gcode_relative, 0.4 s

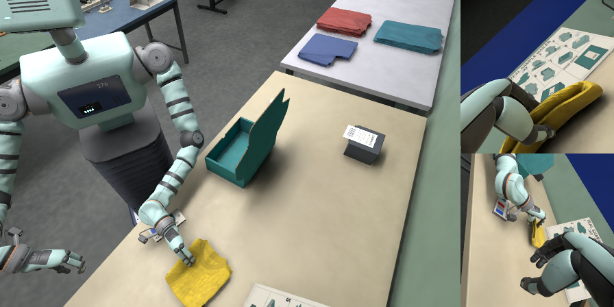R 558 -206 913, 22 7 -97, 30 94 13, 26, tips 13 20 104, 18 59 105, 4 59 105. L 658 71 819, 70 23 -67, -64 -21 -74, 12, tips 12 -17 105, 18 -41 105, 4 -42 105. Base. Camera 883 128 1579, -56 25 -79, 45 89 -4

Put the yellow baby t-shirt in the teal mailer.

T1 G91 G1 X0.0 Y0.0 Z0.0 A0.0 B0.0 C0.0 S26.0
T2 G91 G1 X0.5 Y0.4 Z52.0 A-1.4 B4.6 C0.0 S0.0
